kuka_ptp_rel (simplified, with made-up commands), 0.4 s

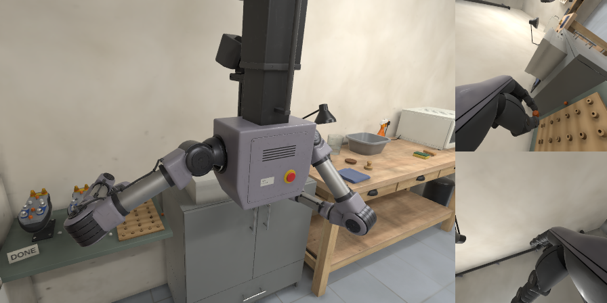R joints -47 18 140 42 64 -153, 237 -423 385, 2 -73 68, 82 40 41, 96, tips 15 -12 123, 26 105 124, 5 106 125, -16 106 122, -40 102 103. L joints -10 65 108 118 -39 -86, 475 367 171, 51 -24 -82, -30 85 -44, 2, tips 14 -34 124, 21 -58 126, 5 -44 67, -12 -41 60, -27 -38 54. Torso joints 476. Base. Camera -663 490 813, 83 -45 -34, -47 -88 3

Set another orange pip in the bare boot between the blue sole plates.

R: PTP_REL {A1 0.02, A2 0.07, A3 0.00, A4 0.06, A5 0.02, A6 -0.05}
L: PTP_REL {A1 9.48, A2 0.33, A3 -7.16, A4 -12.56, A5 -10.02, A6 35.37}
L: GRIP(0.0)
